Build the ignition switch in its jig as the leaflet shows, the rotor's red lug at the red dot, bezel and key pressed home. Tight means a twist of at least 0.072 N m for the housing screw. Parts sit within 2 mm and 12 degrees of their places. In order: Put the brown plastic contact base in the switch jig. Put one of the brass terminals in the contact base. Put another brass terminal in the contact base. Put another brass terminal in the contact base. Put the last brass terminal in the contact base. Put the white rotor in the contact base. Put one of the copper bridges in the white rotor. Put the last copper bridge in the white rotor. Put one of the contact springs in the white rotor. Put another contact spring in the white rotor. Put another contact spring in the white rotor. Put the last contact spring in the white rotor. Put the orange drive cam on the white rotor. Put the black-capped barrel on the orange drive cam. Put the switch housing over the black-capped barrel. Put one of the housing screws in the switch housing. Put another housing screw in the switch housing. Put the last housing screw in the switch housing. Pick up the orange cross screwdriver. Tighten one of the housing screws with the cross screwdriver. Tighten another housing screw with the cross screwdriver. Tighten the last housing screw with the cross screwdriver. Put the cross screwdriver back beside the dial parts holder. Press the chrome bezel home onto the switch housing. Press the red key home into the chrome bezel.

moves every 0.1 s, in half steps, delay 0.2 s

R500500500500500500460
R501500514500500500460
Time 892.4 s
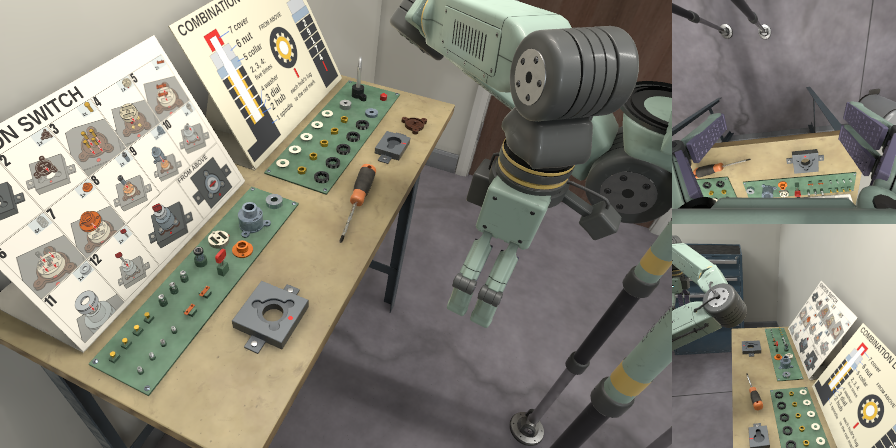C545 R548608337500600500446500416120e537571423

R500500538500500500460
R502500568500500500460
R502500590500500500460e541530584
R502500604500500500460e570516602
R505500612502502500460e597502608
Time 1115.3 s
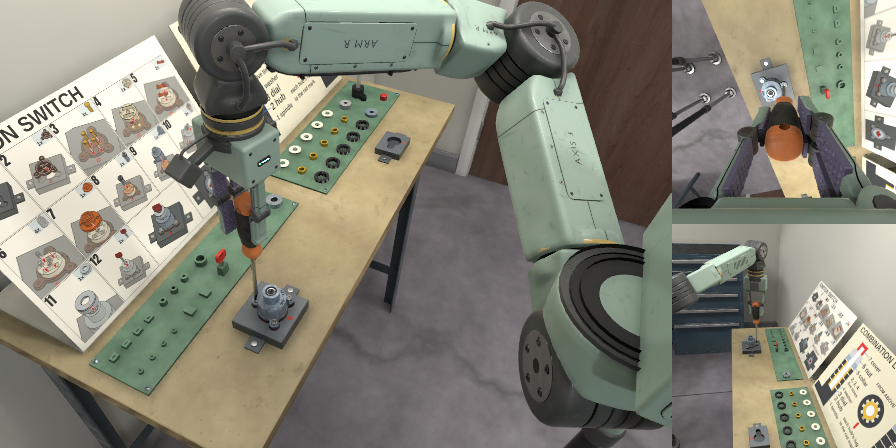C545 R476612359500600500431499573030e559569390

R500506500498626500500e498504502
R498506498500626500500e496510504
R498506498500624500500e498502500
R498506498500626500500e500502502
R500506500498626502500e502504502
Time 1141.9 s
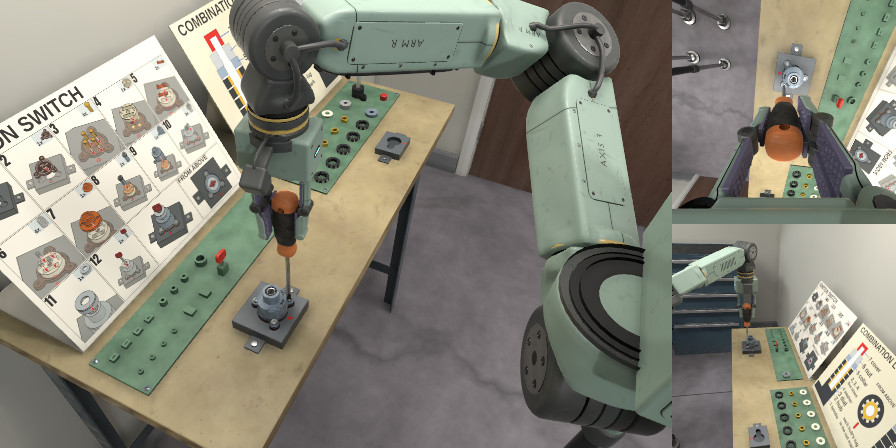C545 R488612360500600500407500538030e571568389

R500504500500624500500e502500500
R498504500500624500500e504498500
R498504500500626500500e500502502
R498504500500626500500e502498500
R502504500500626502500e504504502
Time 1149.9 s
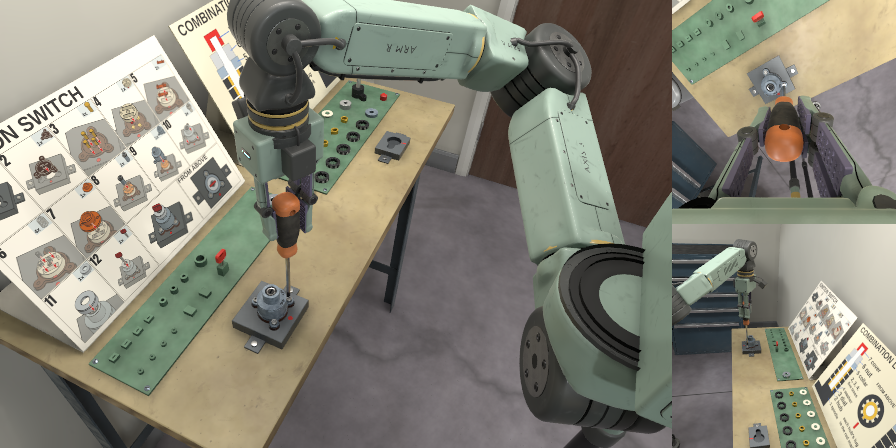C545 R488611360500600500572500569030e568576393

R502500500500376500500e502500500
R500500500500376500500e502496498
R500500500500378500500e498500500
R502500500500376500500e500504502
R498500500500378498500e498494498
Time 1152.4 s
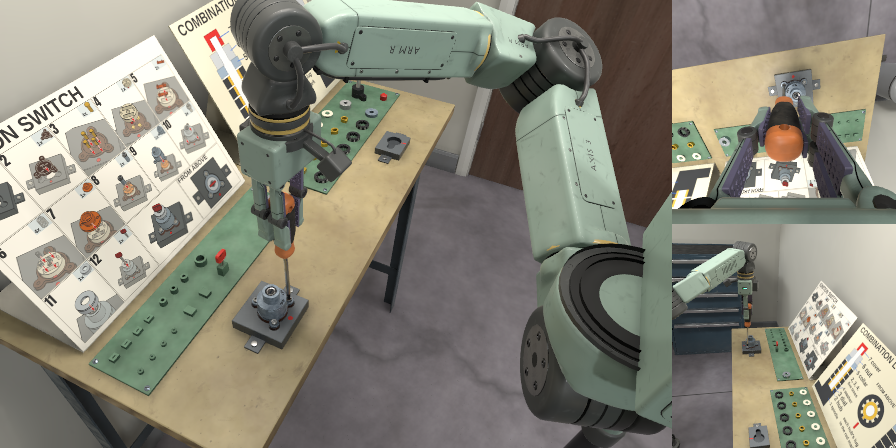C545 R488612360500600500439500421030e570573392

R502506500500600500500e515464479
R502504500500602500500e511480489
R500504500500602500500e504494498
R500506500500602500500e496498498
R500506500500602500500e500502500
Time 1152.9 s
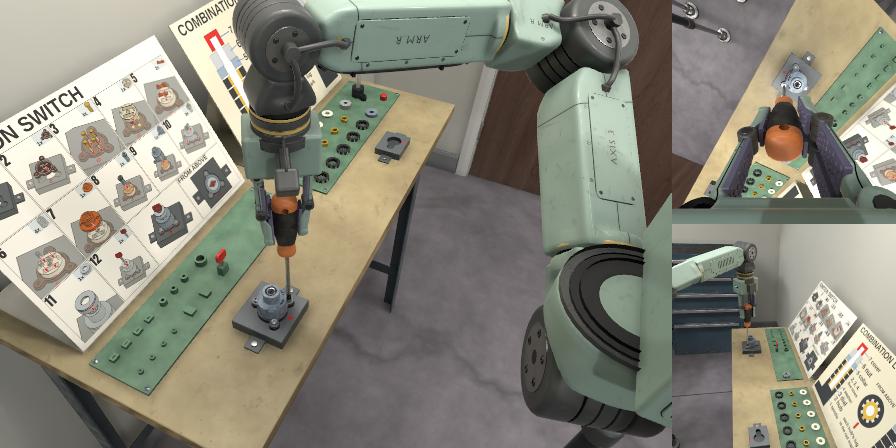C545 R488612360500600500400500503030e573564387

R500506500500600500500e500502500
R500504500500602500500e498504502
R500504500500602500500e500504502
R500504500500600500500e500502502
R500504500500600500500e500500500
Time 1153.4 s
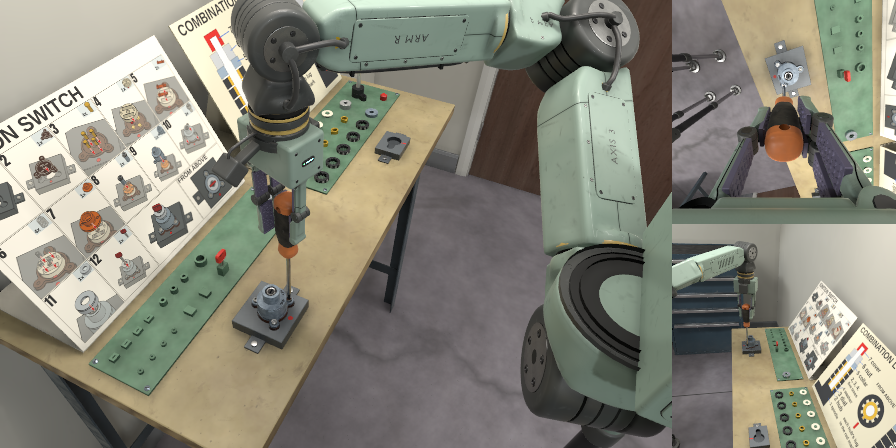C545 R488612360500600500432500574030e573564387

R500504500500600500500e500500500
R498506500500602500500e500500500
R498506500500604500500e500500500
R498504500500602500500e500502502
R498504500500598500500e500506504
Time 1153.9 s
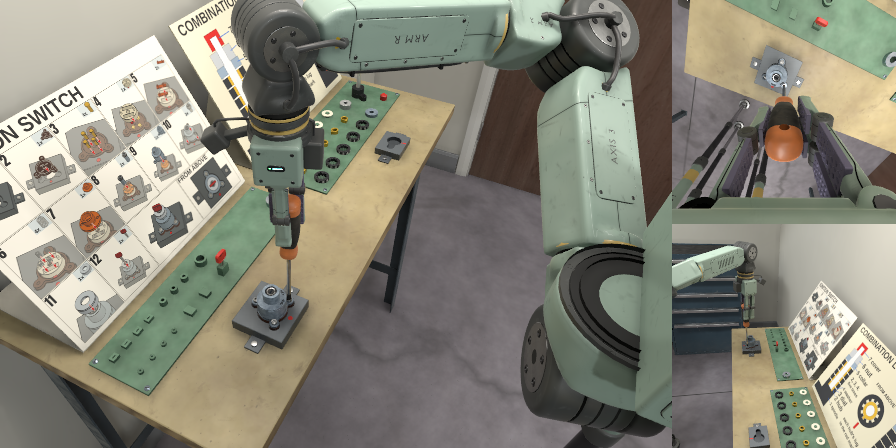C545 R488612360500600500513500599030e573564387

R500500502500484500500e496508504
Re502498498
R500500500
hold
hold
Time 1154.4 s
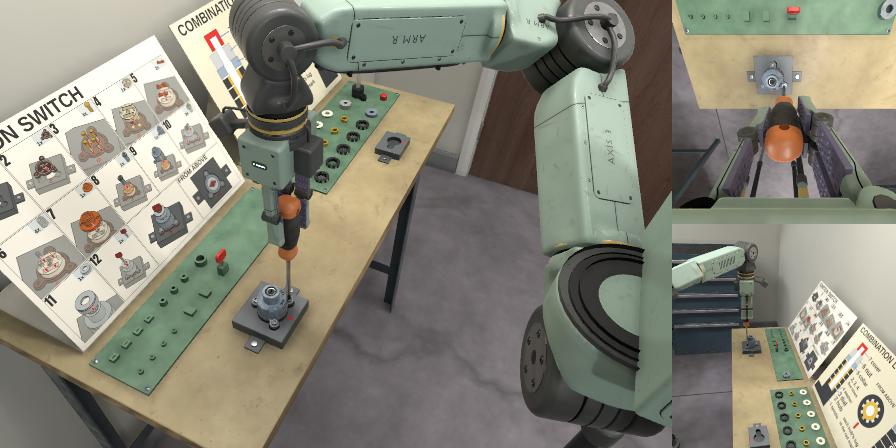C545 R488612360501600500541500591030e573564387

R500500500500506500500e498506504
R500498500500510500500e496512506
R500494500e493516508
R500490500e493516508
R500484500500496500500e492508506
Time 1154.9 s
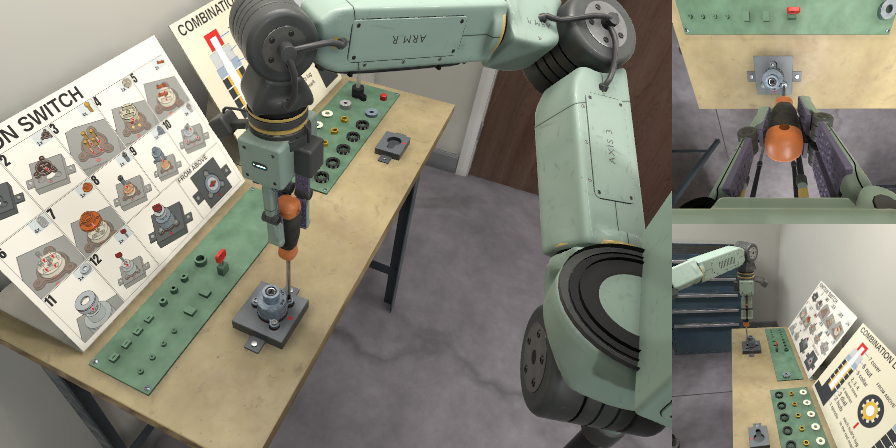C545 R488612360501600500544500590030e573564387

R502482504500492500500
R514478525500498500500
R527478552500510498500
R539484580496540494500
R550494591494568492500e548518501
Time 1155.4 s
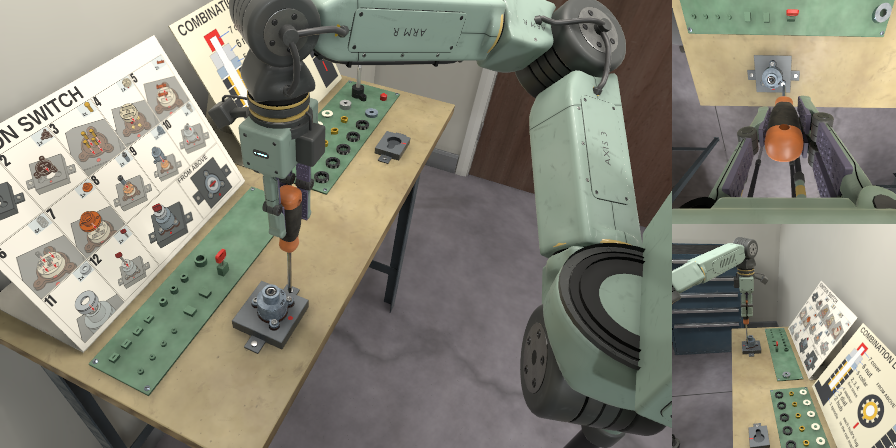C545 R489608361501600500542500591030e573567389

R545500587493584490500e544520501
R545500581492588493500e540512498
R543500580490592493500e542506493
R539506576490590495500e540516498
R539520576490588497500e542522497
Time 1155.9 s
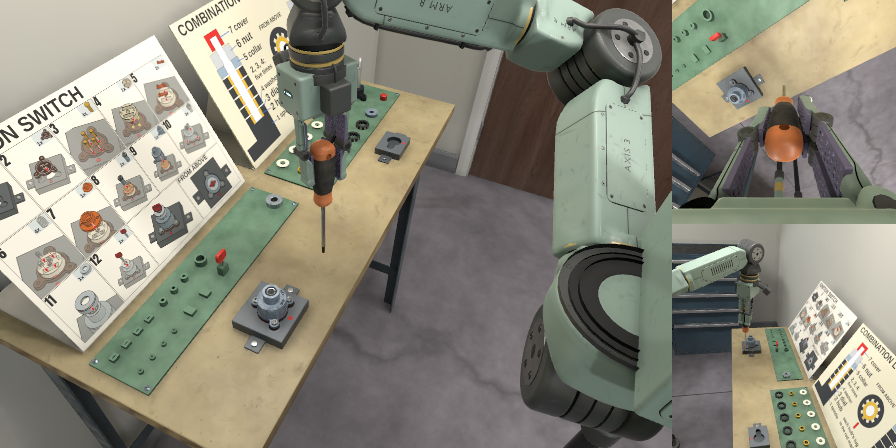C545 R501606385504599491589501546030e587570388

R536534572490584499500
R527548552492568500500
R516554531494548500507
R505546512498524500500
R502532506
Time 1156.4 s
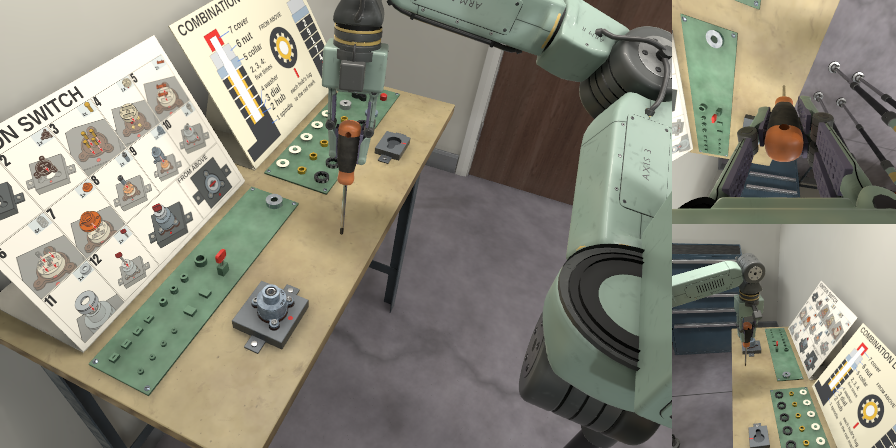C545 R510613401496598481598500481030e596574387

R503518512
R507512520502498500500
R512510531504500500500
R513516543506500498500
R515524551508500498500
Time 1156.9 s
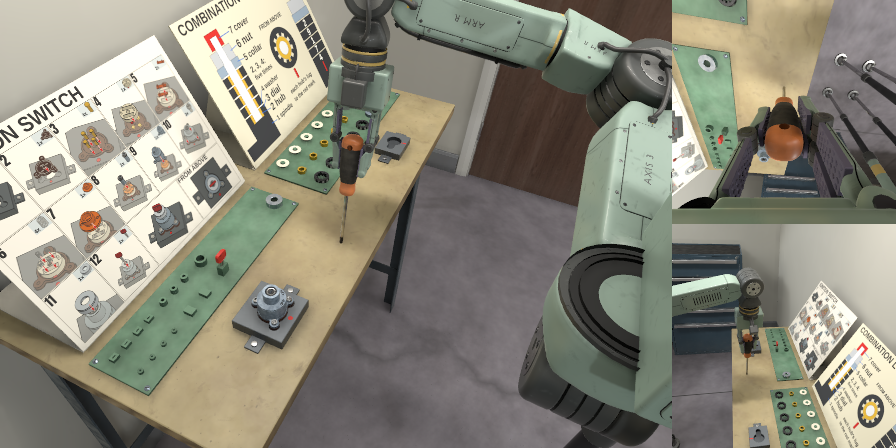C545 R511620405494598480596500471031e598578387

R517532555510500497500
R517540555510498497500
R514544557510498495500
R513548551510500495500
R515552547510500497500
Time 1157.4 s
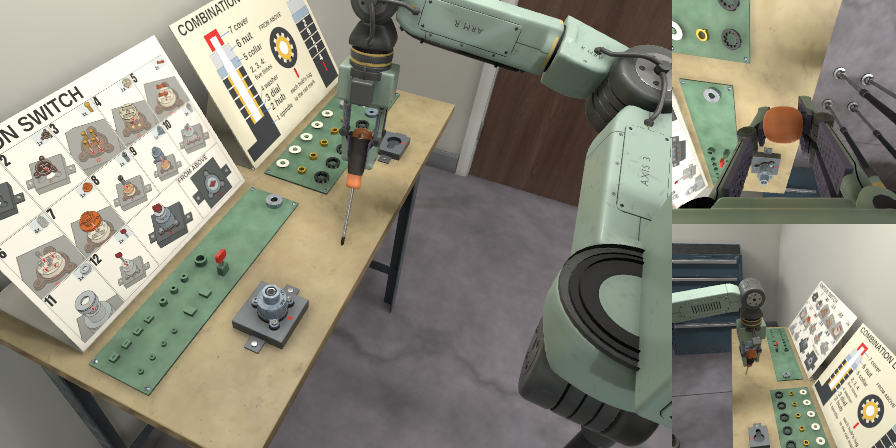C545 R515626417496599486596500471031e599580388

R515556543510500499500
R510558537510500497500
R508556530510500497500
R505552520510500497500
R505548516508500498500
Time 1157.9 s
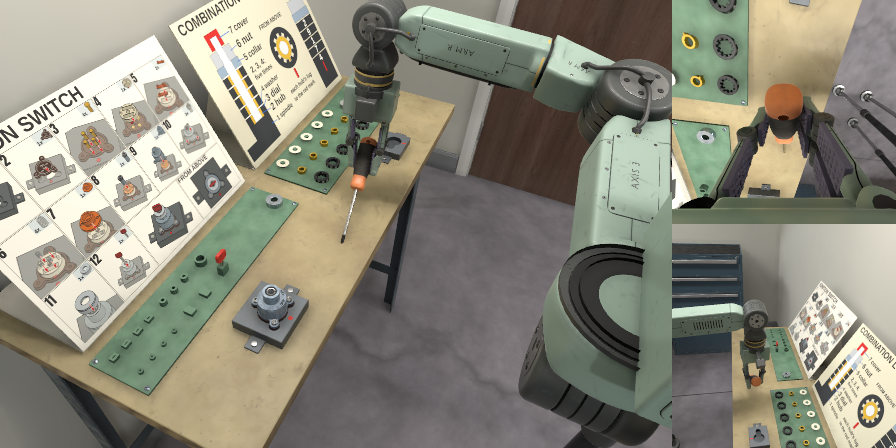C545 R519640429498600493596500471031e599586390

R503544514506500498500
R502536506506500500500
R504526504
R502514502
hold
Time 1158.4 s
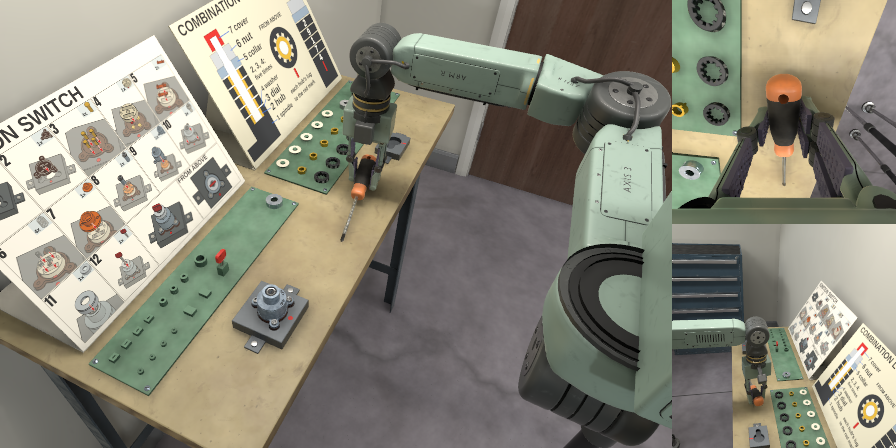C545 R520652433500600499596500471031e599590391

hold
hold
hold
R500502500
R500504500
R500506500
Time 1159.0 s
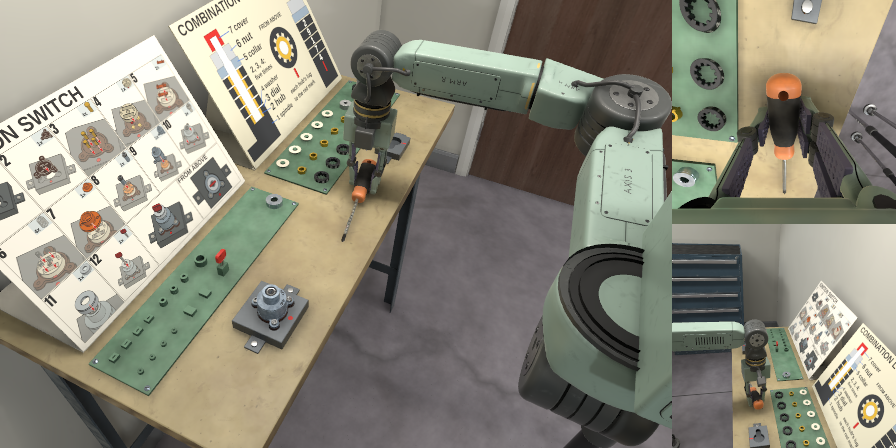C545 R520654434500600500596500471031e600591391

R500506500
R500506500
R500506500
hold
R500500500500500500500
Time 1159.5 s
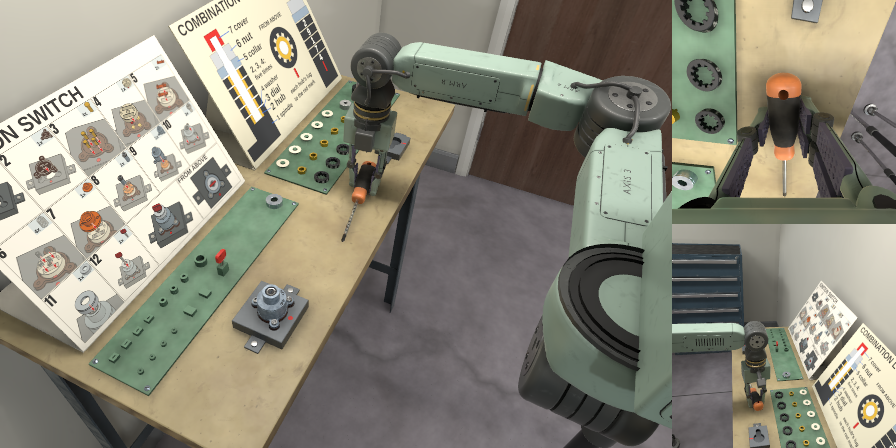C545 R520655434500600500596500471031e600591391

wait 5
R500500500502500500513
hold
hold
hold
hold
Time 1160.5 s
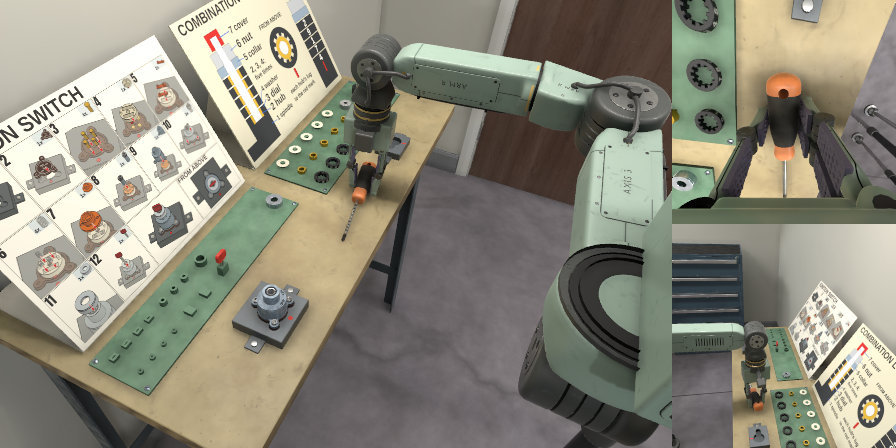C545 R520655434500600500596500471035e600591391

hold
R500480500
R498460498500496500500
R488444497500474500500
R478444493500448498500
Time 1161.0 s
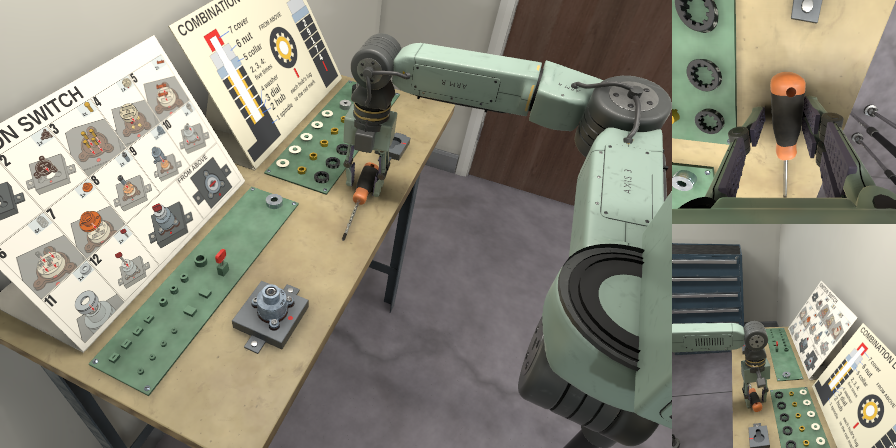C545 R520654434500600500596500471044e600591391

R463456488500428498500
R459472486500422498500
R455484485500418500500
R459492486500418500500
R461498486500418500500
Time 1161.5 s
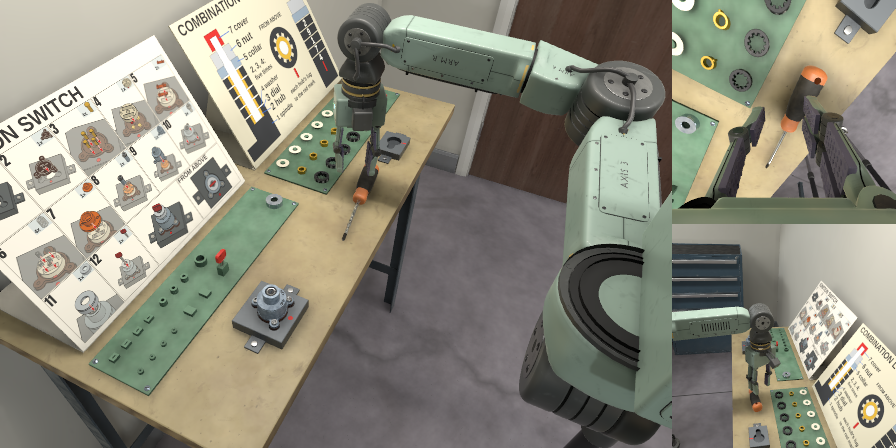C545 R513642431500600500599500516044e594587392

R461500488500418500500
R461500488500416500500
R463500488500420500500
R463500488500420500500
R461500486500416500500
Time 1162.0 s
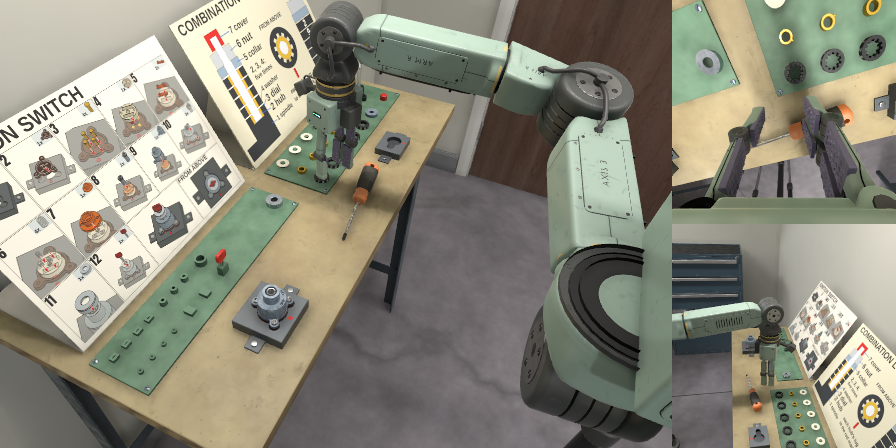C545 R503641428500600500562500579044e586589395

R463500488500418500500
R463500488500418500500
R461502488500418500500
R459502486500418500500
R459504486500420500500
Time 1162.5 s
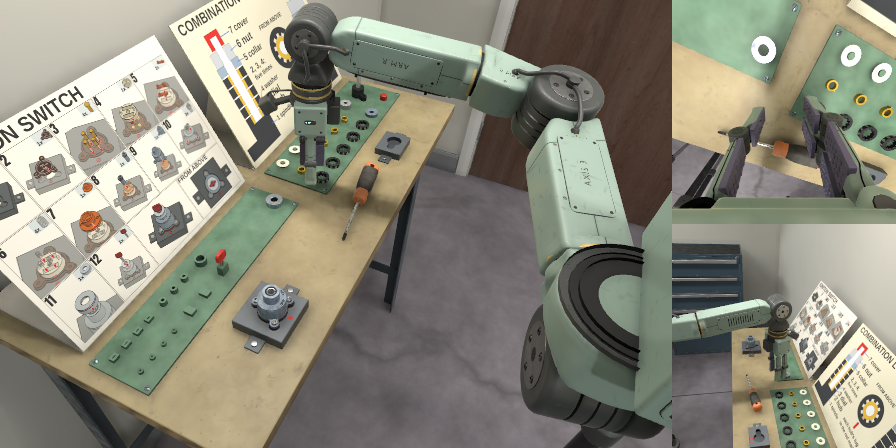C545 R492641425500600500486500599044e577592397

R459506484500420500500
R455516485500418500500
R457526487500420500500
R467534490500436500500
R482534495502460500500
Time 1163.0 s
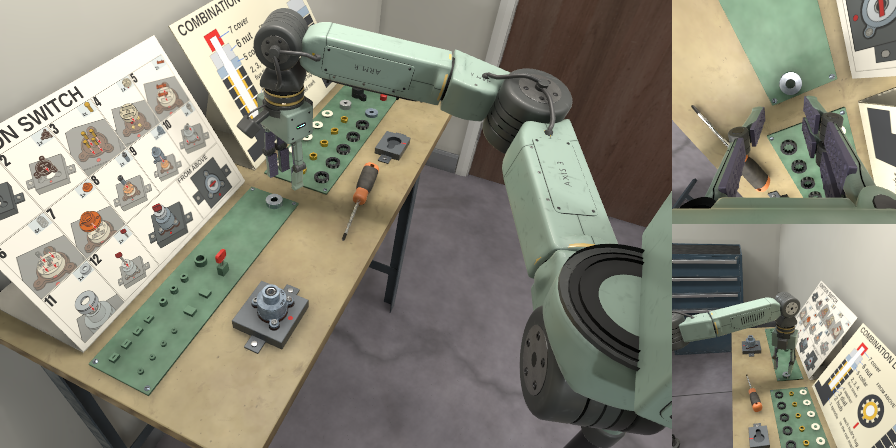C545 R483643421500600500429500571044e569594398

R492524497502480500500
hold
R500500500
hold
hold
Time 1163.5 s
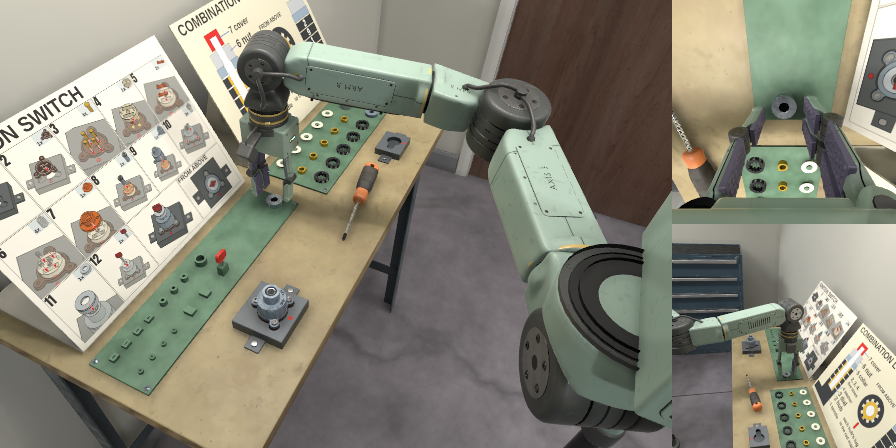C545 R478649420500600501409500542044e565598398

hold
R500504496498500500500
R498508494
R498512496
R498512498
R500514500
R500514500
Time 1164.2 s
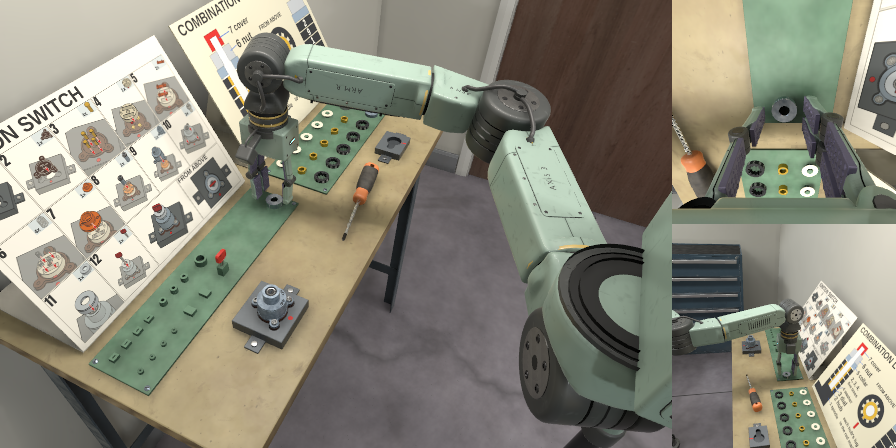C545 R477651419500600500410500543044e565598398

R500514500
R500510500
hold
R500502500
hold
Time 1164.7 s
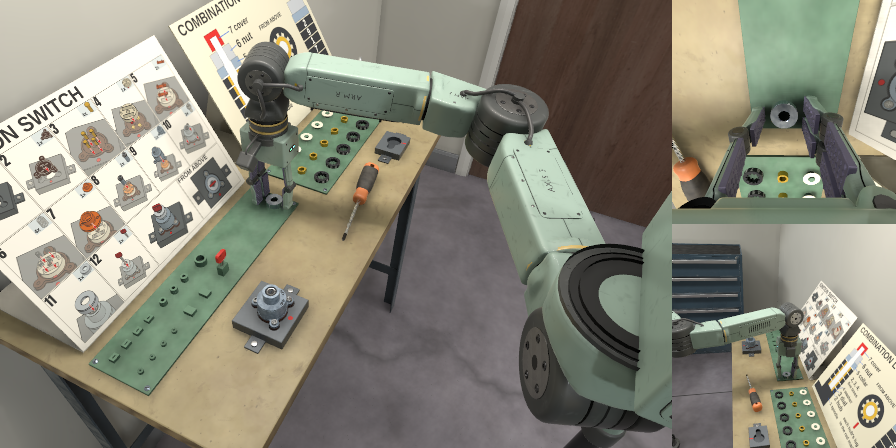C545 R477654419500600500410500543044e565600399

hold
R500500500500500500460
R500500500500500500460
R500500500500500500460
R500500500500500500462
hold
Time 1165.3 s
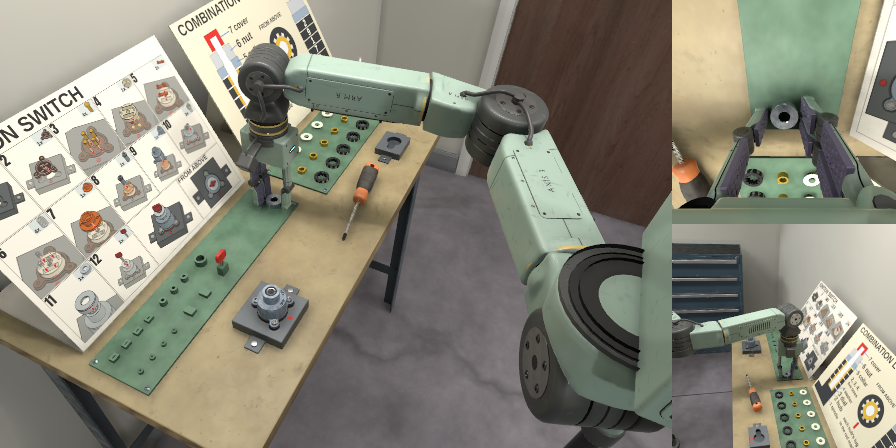C545 R477654419500600500410500543034e565600399

hold
hold
hold
hold
hold
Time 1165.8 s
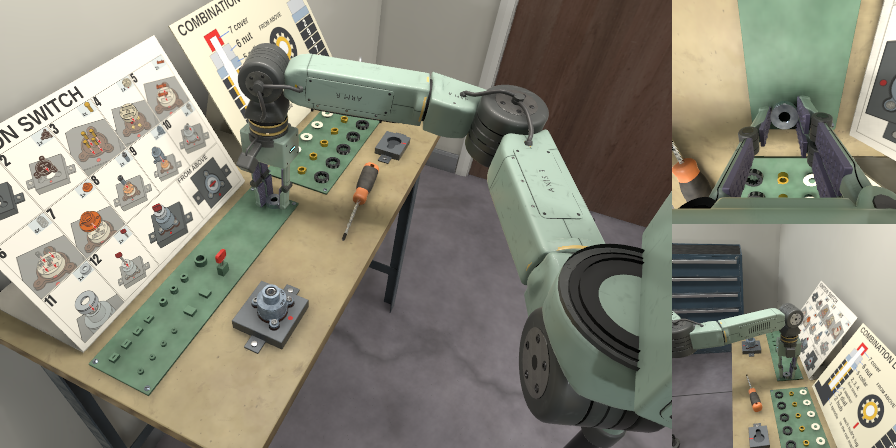C545 R477654419500600500410500543029e565600399

R500490500
R500478500
R500458496
R501444486e498482498
R504434466e508472496
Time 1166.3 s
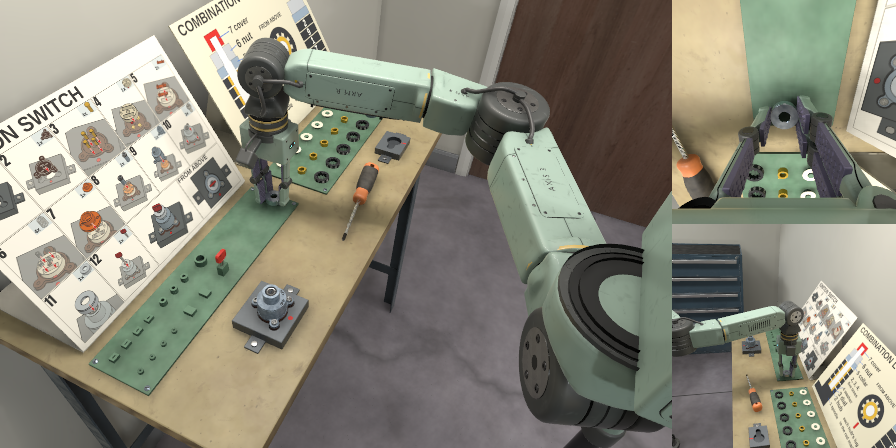C545 R477651419500600500410500543028e565599398

R504432442e510470495
R507444419500500500500e514470495
R508462407
R510480399
R508490395
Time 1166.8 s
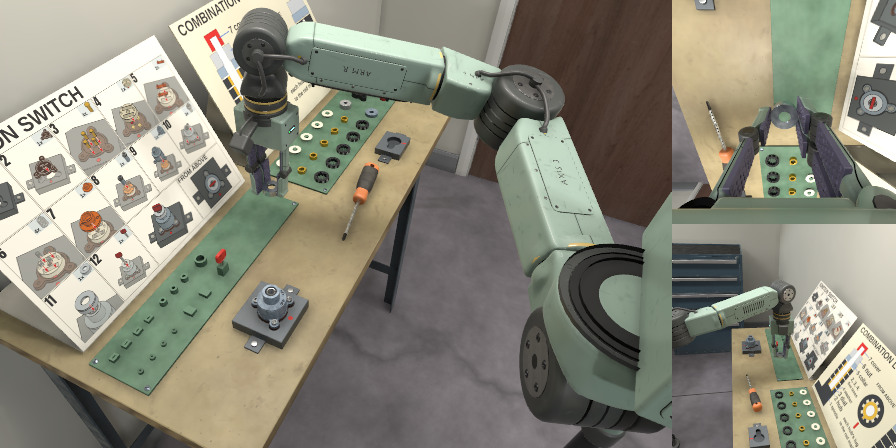C545 R478636405500600501410499543028e567592397

R507496393
R510500395
R509502393
R510502397
R508502401
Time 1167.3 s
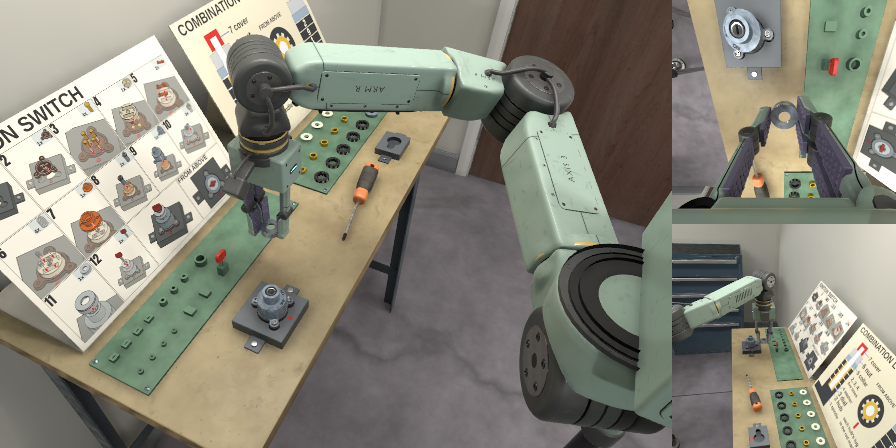C545 R481634379500600501410500543028e568588397

R507506413
R504516440
R502522464
R501516484
R500506494
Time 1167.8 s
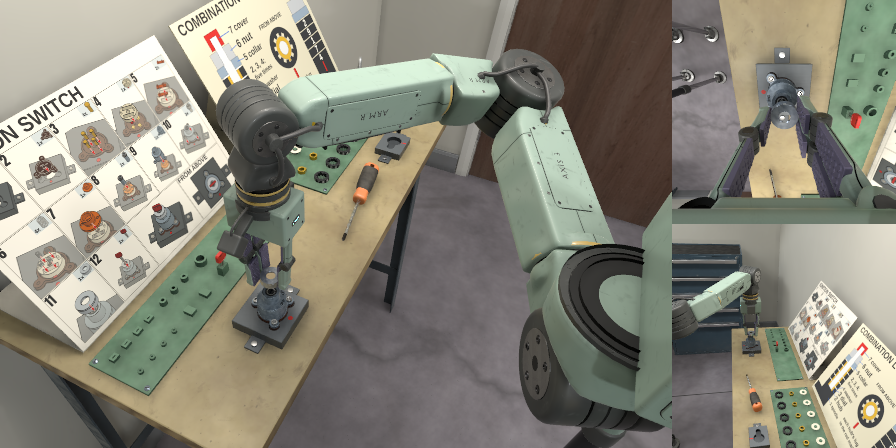C545 R483636358500600501410500543028e564586396

hold
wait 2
R500504500
R500508500
R500510500
R500510502
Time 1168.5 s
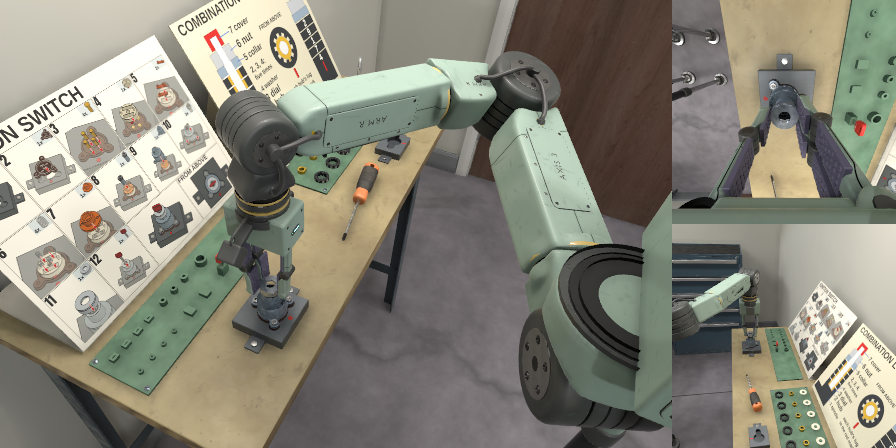C545 R483637356500600500410500543028e563587396

R500510502
R500510500
R500510500
R498510500
R498510500
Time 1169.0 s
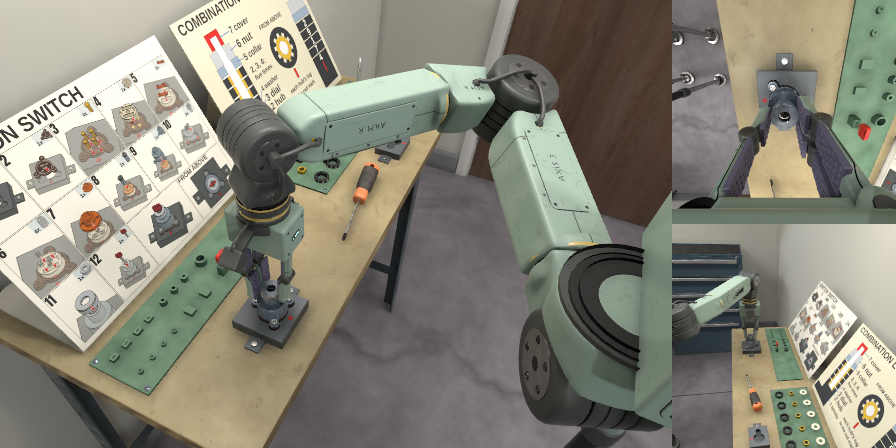C545 R483640356500600500410500543028e563588397

R498514500
R500518500
R500522500
hold
hold
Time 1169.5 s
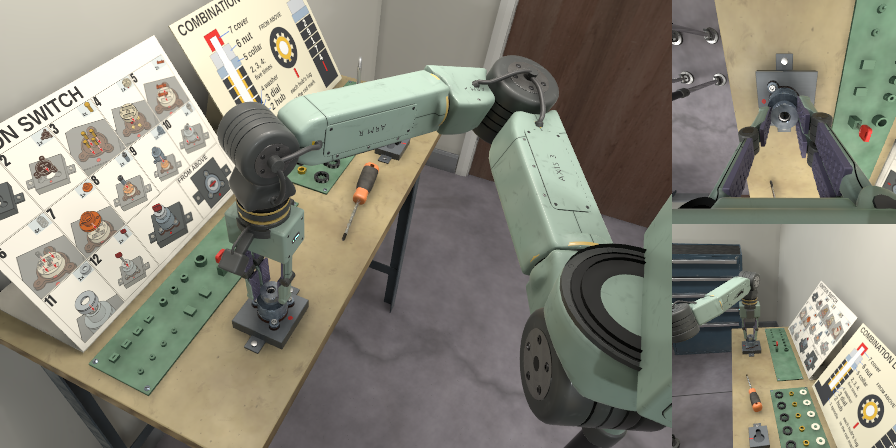C545 R483641356500600500410500543028e563589397

hold
R500510500500500498510
R500502500
R500500500
R500494500
hold
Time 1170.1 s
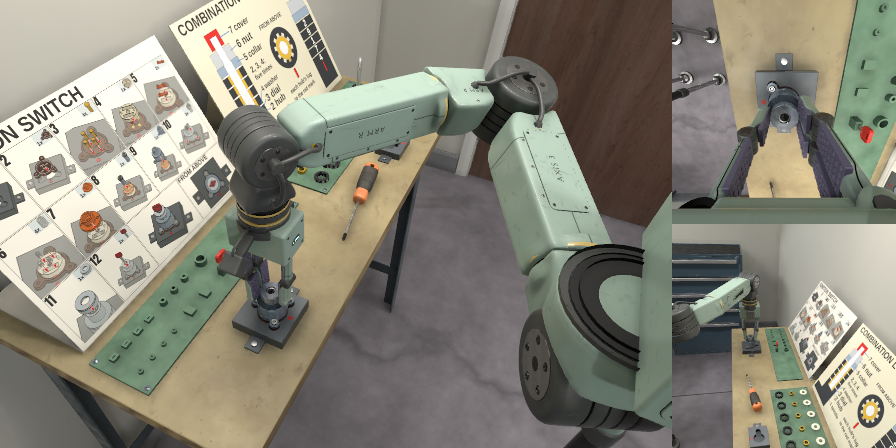C545 R482642356500600500410500543033e563589397

hold
hold
hold
R500488500
R498476502
R483466517
